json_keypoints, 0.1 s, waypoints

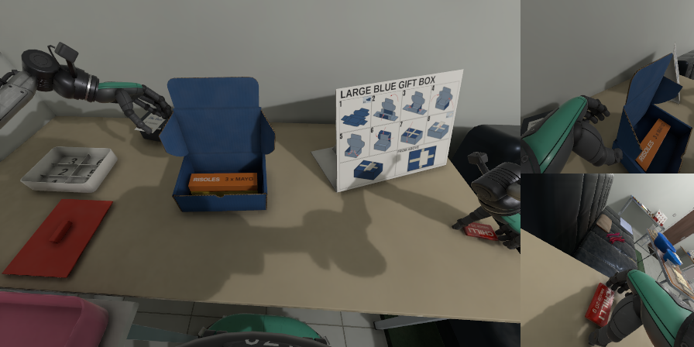R 394 -564 813, -2 -2 -100, -17 -99 3, 86, tips 15 -6 124, 21 96 125, 4 94 125, -13 95 122, -27 88 109. L 560 305 1010, -22 -58 -78, -94 35 0, 63, tips 15 -8 125, 21 -85 125, 4 -85 126, -12 -86 122, -27 -89 109. Base. Head 3 45. Camera 118 6 1332, 65 4 -76, 6 -100 0
{"right": {"points": [396.3, -561.3, 933.3, 402.9, -511.6, 812.0, 385.2, -616.6, 814.8], "thumb": [14.9, -6.4, 123.7], "index": [20.8, 95.7, 125.4], "middle": [4.0, 94.5, 125.0], "ring": [-12.6, 95.3, 121.5], "little": [-26.8, 88.0, 109.5]}, "left": {"points": [586.4, 374.9, 1104.1, 521.2, 319.2, 1010.5, 598.6, 290.4, 1010.2], "thumb": [15.2, -7.8, 124.9], "index": [21.1, -85.5, 125.5], "middle": [4.3, -85.2, 125.5], "ring": [-12.5, -85.9, 121.5], "little": [-27.1, -88.5, 109.4]}, "base": [0.0, 0.0, 0.000], "head": [0.061, 0.779]}

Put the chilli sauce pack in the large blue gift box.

{"right": {"points": [394.6, -562.5, 932.4, 400.4, -519.7, 811.3, 385.4, -610.4, 813.5], "thumb": [14.9, 2.8, 124.6], "index": [20.8, 88.6, 125.1], "middle": [4.0, 87.8, 125.0], "ring": [-12.6, 88.6, 121.5], "little": [-27.7, 85.8, 109.0]}, "left": {"points": [586.3, 373.9, 1104.3, 521.4, 318.3, 1010.3, 599.8, 290.0, 1009.8], "thumb": [15.2, -7.9, 124.9], "index": [21.1, -84.9, 125.4], "middle": [4.3, -85.4, 125.5], "ring": [-12.5, -86.1, 121.5], "little": [-27.0, -88.3, 109.2]}, "base": [0.3, 0.1, 0.000], "head": [0.068, 0.778]}
